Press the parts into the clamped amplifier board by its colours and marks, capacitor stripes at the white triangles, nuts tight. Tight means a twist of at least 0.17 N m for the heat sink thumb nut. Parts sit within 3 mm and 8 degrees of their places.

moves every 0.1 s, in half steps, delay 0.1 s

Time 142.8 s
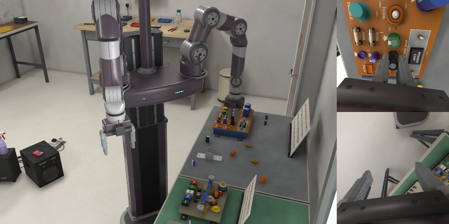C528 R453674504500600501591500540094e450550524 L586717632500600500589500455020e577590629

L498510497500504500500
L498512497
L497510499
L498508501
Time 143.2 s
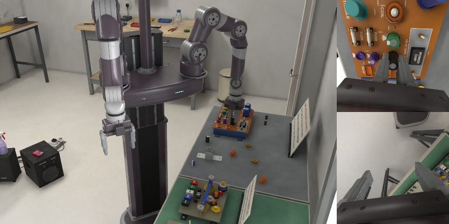C528 R453674504500600501591500540094e450550524 L586720632500600500588500453020e577593629

L498508501
L500508500
L500510500
L500516500
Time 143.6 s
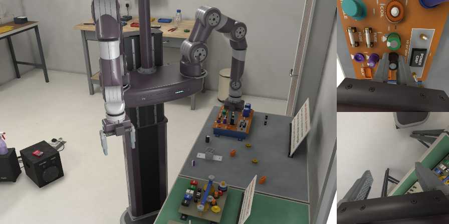C528 R453674504500600501591500540094e450550524 L586721632500600500588500453020e577594629

L501518502
L501518502
hold
L501512502
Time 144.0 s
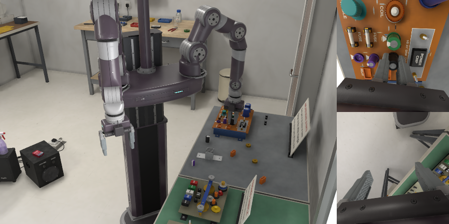C528 R452674504500600501591499540094e450550524 L586721632501600500588499453020e578594629

L500504500
hold
hold
hold
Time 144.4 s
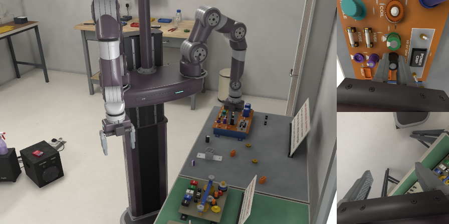C528 R453674504500600501591500540094e450550524 L586721632501600500588500453020e577594629

hold
L500500500500500500500
hold
hold
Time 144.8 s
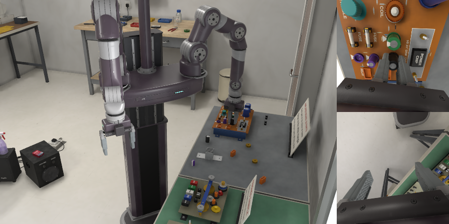C528 R453674504500600501591500540094e450550524 L586721632501600500588500453020e577594628

hold
L500498500
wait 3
L500498500500500500510
L500498500500500500509
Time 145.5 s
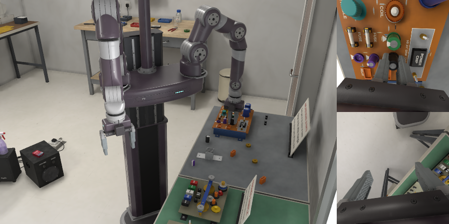C528 R453674504500600501591500540094e450550524 L586721632501600500588500453029e577594628

hold
L497494499
L497486502501500502500
L497468499504500502500
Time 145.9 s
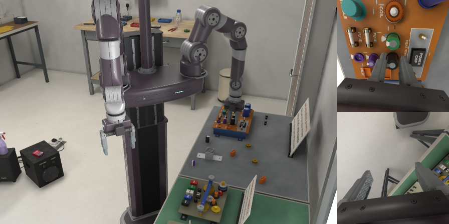C528 R453674504500600501591500540094e450550524 L586719632500600501588500453029e577592628

L498450497
L500450481501502502500
L504464462501504502500
L508480438500506500500
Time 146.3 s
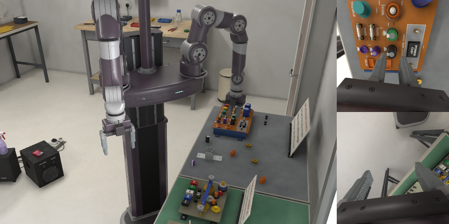C528 R453674504500600501591500540094e450550524 L587710628499600503588502452029e576583623

L510492415499506498500
L510498401499508498500
L511500395499510498500
L511502395497510499500
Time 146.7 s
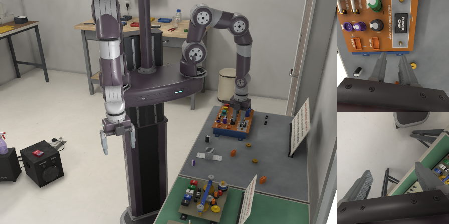C528 R453674504500600501591500540094e450550524 L589709607501600504585501447029e575583606

L511502395497508499500
L511502395497508499500
L511504395497510499500
L511510395497510499500
